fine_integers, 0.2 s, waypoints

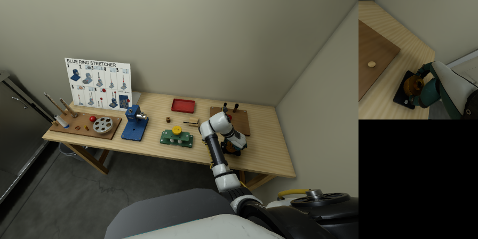R 365 -364 849, 0 0 -100, -40 -92 0, 51, tips 15 12 124, 24 79 125, 6 78 125, -10 43 56, -22 42 51. Base. Camera 62 -18 1543, 60 -12 -79, -20 -98 0
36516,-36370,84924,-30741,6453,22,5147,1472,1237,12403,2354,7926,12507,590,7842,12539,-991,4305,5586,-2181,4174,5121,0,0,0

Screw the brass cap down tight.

36631,-36381,84904,-30764,6439,46,3689,2032,2851,12196,2319,7112,12438,632,7139,12310,-1003,4333,5567,-2113,4085,5185,9,-17,0
